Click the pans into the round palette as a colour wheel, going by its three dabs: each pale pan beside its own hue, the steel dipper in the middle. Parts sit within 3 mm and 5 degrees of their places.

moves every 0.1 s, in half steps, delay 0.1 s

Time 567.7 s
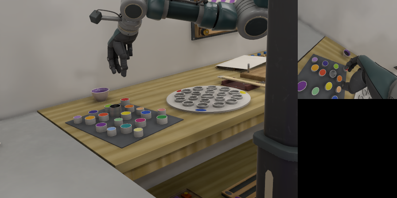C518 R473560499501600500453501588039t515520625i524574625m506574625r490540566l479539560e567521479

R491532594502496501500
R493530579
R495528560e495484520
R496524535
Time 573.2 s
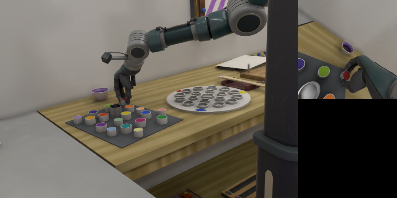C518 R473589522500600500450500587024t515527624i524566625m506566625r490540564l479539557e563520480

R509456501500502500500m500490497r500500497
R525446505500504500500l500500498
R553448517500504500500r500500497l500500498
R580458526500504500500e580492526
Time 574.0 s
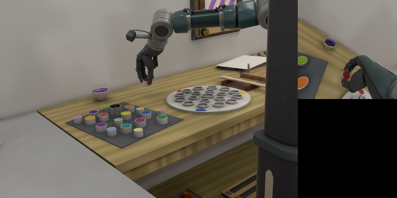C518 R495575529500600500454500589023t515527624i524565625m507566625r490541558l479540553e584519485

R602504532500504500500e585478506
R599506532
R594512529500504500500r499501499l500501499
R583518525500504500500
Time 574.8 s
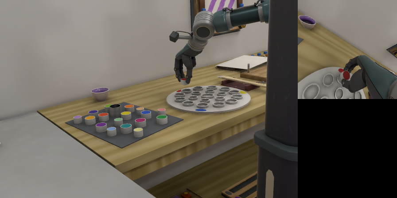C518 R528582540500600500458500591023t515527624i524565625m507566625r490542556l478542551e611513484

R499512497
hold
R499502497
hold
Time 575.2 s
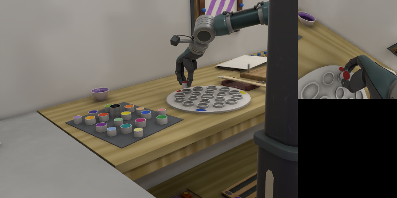C518 R528583540500600500458500591023t515527624i524565625m507566625r490542556l478542551e611514483

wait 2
R499500497
R501502498
R501510498
R499516497
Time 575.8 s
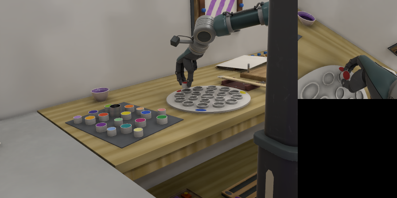C518 R528584540500600500458500591023t515527624i524565625m507566625r490542556l478542551e610514483

R498518496
R499514497t502515496i499493498m499492497r500501500
R499510497t501505499i499498499m500497499
R499508497t500499500i500501500m500501500r500499500
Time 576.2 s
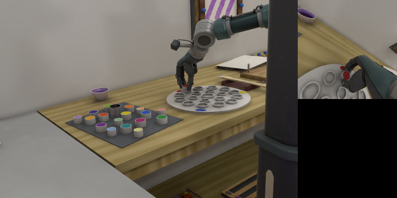C518 R528587540500600500458500591023t515527624i524565625m506566625r490542556l478542551e609515482

Rt499499500i500501500r500499500
R499502497t499499499i500502500m500503500
R499498497t500499500i500503500m500504501
R499492497t500495500i500506500m500508501r500500501l500499501
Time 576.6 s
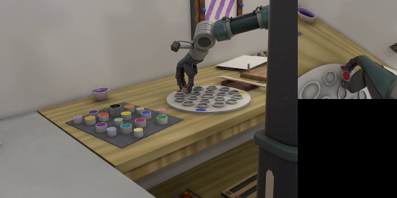C518 R528588540500600500458500591027t515524624i524567625m506566624r490542556l478542551e609515482

R499480502502500501500t500494500i500506500m500510501r500499504
R496470507505500503500t500496500m500506500l501498505e511488509
R490474522510500506500i500503500m500502500r500499507l501499503
R485486533513500505500m500499500l500500504
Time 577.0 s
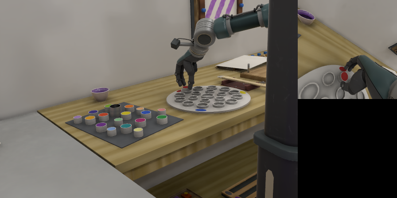C518 R527584541499600502458497591040t515519624i524573625m506576625r490541560l478540554e610514483

R487508530510500503500r500500504l500499504
R494526515r500500502l501499504
R501534503r500500502l501499503
R507542500
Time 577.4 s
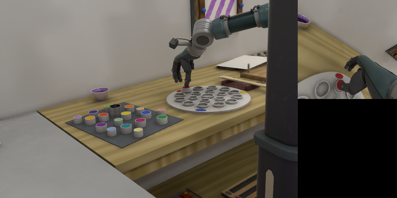C518 R525584547496600508458491590043t515517624i524575625m506575625r490540565l479539558e607515484

R507542500t500502501
Rt500503501
Rt500503502
hold
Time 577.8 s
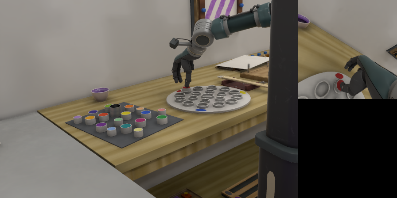C518 R525585547496600506458493590043t515517623i524575625m506575625r490540566l479539559e606514484

Rt500504502
R507528495t500505501
R507508495
R500486493t499505500i499496501m500496500
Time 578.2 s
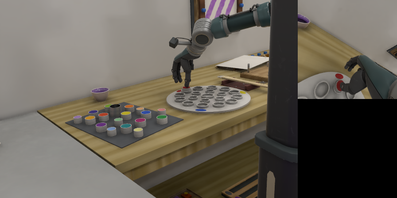C518 R525584547496600505458494590041t516519625i524575625m506575625r490540566l479539559e607514484

R487468486504502500500
R466458466502504501500t499503499i499500500m500499500e496502500
R444462444500504500500t500501500i500499500m500499500e476510498
R429474431498504499500m500499500e458520492
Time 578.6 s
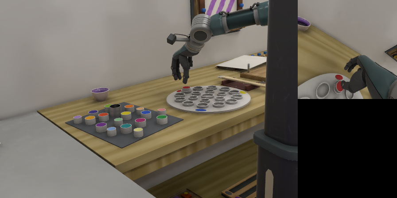C518 R522579543497600506460493591034t515523624i523572625m506572625r490540566l479539559e606515484

R422486427e448526486
R424494428497502498500i500499500e444528486
R423496430497504498500e440526484
R425496431e434524482
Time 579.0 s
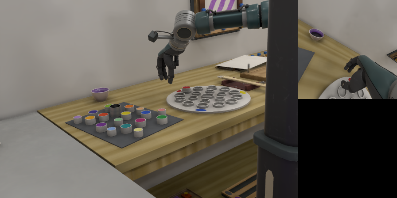C518 R507576529498600504461495592033t515523625i523571626m506571625r490540566l479539559e595521481

R423500430498504499500e433522479
R424502428497504498500
R424504428
R427506432497502498500
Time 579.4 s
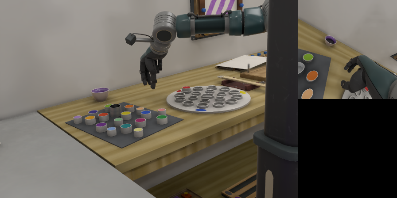C518 R493576517499600503464497593033t515523625i523571626m506571625r490540566l479539559e585524477

R431512436497502498500
R442520448497504498500
R461528463
R482530480
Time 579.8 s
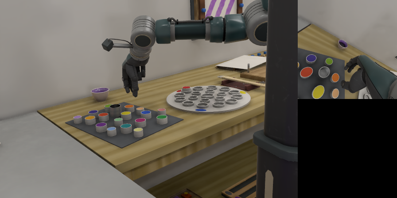C518 R479580504500600500466500594033t515523625i523571626m506571625r490540566l479539559e569527470

R493524491e492500498
R499516497e498498503
R500508500
R499504497
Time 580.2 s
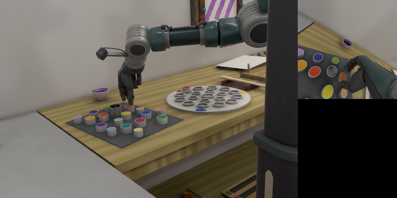C518 R477584503500600500466500594033t515523625i523571626m506571625r490540566l479539559e568527470

hold
R499500497
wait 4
R500500500
hold
hold
hold
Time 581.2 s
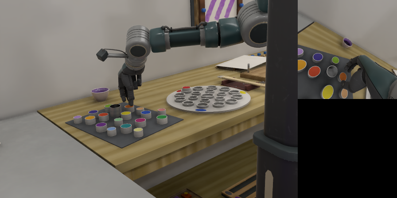C518 R477584503500600500466500594033t515523625i523571626m506571625r490540566l479539559e568527470

R500508496
R500518496
R500524496
R499522497t500504500i500496500m500497500
R499516497t500506500i500494500m500495500
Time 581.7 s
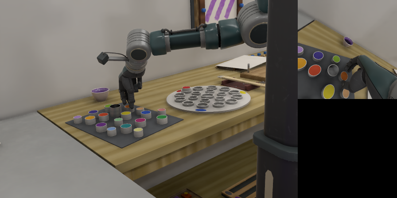C518 R477588503500600500466500594033t515523625i523571626m506571625r490540566l479539559e568528469

R499510497t500506500i500494500m500495500
R499502497t500502500i500499500m500499500
R500498496t501510497i500496498m500497498r500500499l500500499
R500488496t502518494i499492497m500494497r500500497l501500497
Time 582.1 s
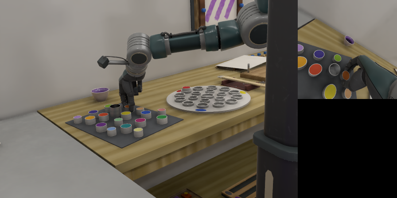C518 R477589503500600500466500594026t514526625i524567626m506567626r490540566l479539559e568528468

R501476498t503522492i499489496m500490496
R505456503500502500500t502520493i498489497r500500497
R516444509500506500500t502520494r500500497l501500497
R542446522500506500500e541494524
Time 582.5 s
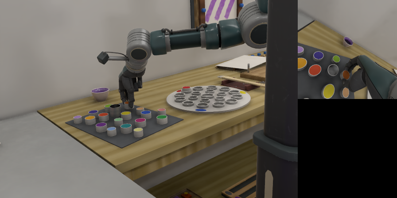C518 R478583503500600500467500594023t515529624i524567625m507567625r490540563l479539556e569528469

R573460538500506500500r500500497e568492530
R596474554500506500500r500500497l500500498e587488530
R603482558500506500500e591486523
R606492560500506500500e593482520
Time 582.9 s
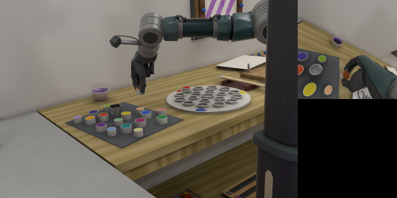C518 R493576512500600500471500596023t515529624i524567625m507567625r490540559l479539553e585526475

R605496559500506500500r500501498l500501499e590478516
R605500559500506500500e588474512
R606500557500506500500e586470511
R606502557501506498500
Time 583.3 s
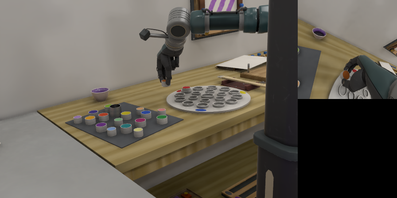C518 R514575524499600500475500597023t515529624i524567625m507567625r490541557l479540552e603521477

R605500559501506498500r499501499l500501499
R605504559500506500500
R603508558500506500500
R593514552500506500500r500502499l500501500e557462506
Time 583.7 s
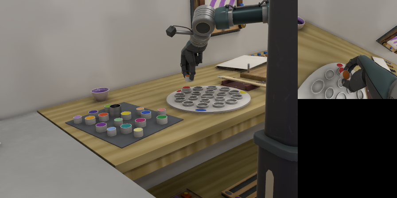C518 R536576536500600500479500598023t515529624i524567625m507567625r490541556l478541551e618514478

R580518542501506498500
R558524532
R537528519500504500500
R517524507
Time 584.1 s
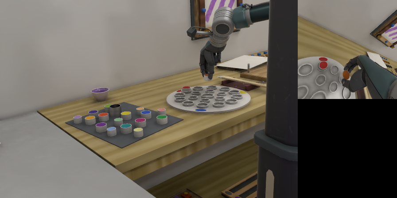C518 R551580544500600500482500598023t515529624i524567625m507567625r490543556l478542551e624510478

R506518501
R499510497
R499506497
hold
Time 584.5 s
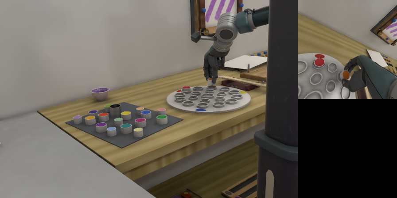C518 R552583545500600500483500599023t515529624i524567625m507567625r490543556l478542551e623511478

hold
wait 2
R499506497
R499514495
R499518495
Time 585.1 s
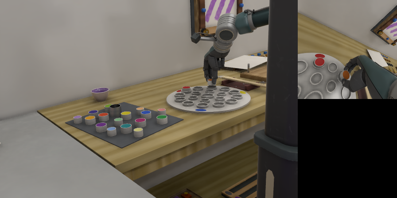C518 R552585545500600500483500599023t515529624i524567625m507567625r490543556l478542551e623511477

R499514497t502515496i499491498m499492498
R501510498t501505499i500497499m500497499
R499506497t500499500i500501500m500501500
Rt500499500i500502500m501502500
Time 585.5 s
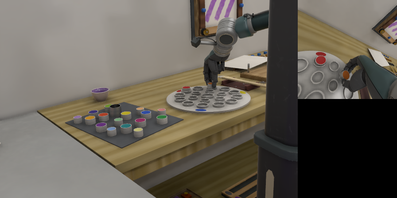C518 R552587545500600500483500599024t515528624i524567625m506567625r490543556l478542551e622512477

Rt500499500i500502500m500503500
R499498497t500498500i500503500m500503500
R499492497t500498500m500503500
R499480502503500499500m500501500
R499472506506500501500t500497500r500498504l501498502
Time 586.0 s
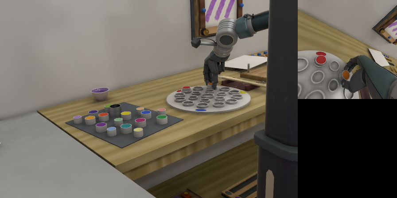C518 R552587545500600500483500599031t515525624i524571625m506571625r490543556l478542551e622512477

R497476521512500503500r500499503l501498503
R495490532515500502500r500498507l501498506
R496510527m500501500r500500504
R497524512504500500500r500499503
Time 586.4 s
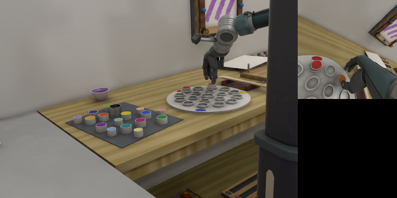C518 R552583550499600508483492598034t515522624i524571625m506571625r490541561l479539556e621513477

R502532501r500500502l500500502
R505542499t501502500r500500502l500500502
R507542500t501503500r500500502
Rt501503501
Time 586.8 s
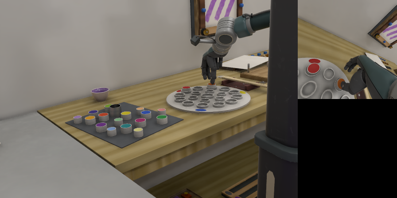C518 R551584551498600508483492598036t515520624i524571625m507572625r490541564l479539559e620513477

Rr500499501
hold
Rt501504501
R506528497t501505501
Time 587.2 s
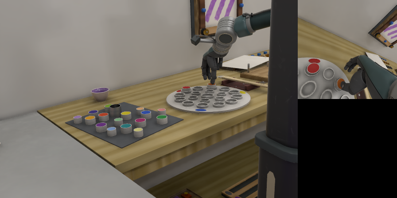C518 R551584551497600507483493598037t515520624i524571625m507572625r490540565l479539559e620513478

R506506497e510498494
R500486493505502499500t500500501r500500501
R485466486505506499500t499505499i499497500m500497500r499500500
R460456465503508499500t499500499i500499500m500499500r500500501
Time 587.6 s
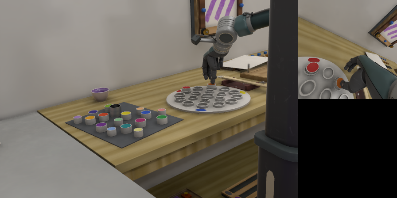C518 R552583551498600507484493598034t516522625i524571625m507572625r490540566l479539559e622512478

R437462445500510500500
R421476429497510501500t499498500i500501500
R413486423497512501500e444538488
R408492420498510499500e434538487
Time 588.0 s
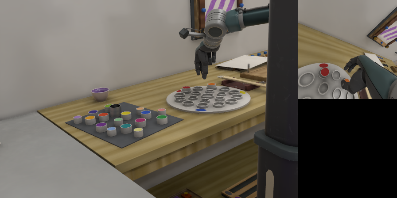C518 R539577540499600506491493599033t515523624i524570625m507571625r490540566l479539559e614518475

R404496418498510499500e424540483
R404498418496510500500e418540478
R404500418496510500500e415538476
R404500418498510499500e411532474
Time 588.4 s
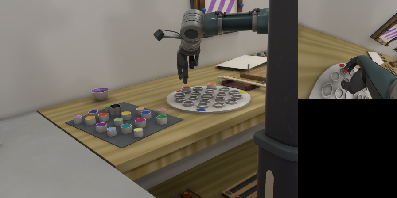C518 R520576525499600505498495600033t515523624i524570625m507571625r490540566l479539559e598526471

R404498418498510499500e408528472
R405498417497512501500e405522468
R407500418496512500500e405518465
R406502419497510501500e401512463
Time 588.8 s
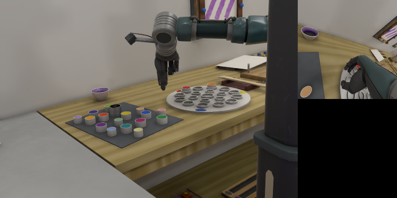C518 R501576508499600503506497600033t515523624i524570625m507571625r490540566l479539559e579531465

R404504418498510499500e400504460
R409508421497510501500e406494471
R420514430496510500500e416486490
R440522449497508501500e434482506
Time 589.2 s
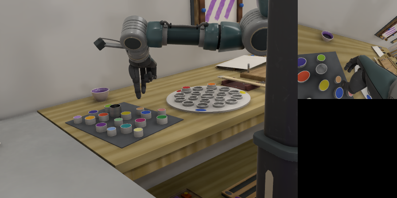C518 R485577495500600502512498599033t515523624i524570625m507571625r490540566l479539559e564531459

R462528466498508499500e454482510
R482528483e474486513
R495524493e488492512
R499516497499500502500e496494514
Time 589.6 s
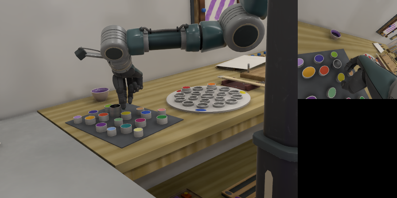C518 R476583487501600501518499598033t515523624i524570625m507571625r490540566l479539559e554527461

R501510498e499494513
Re498494511
hold
hold
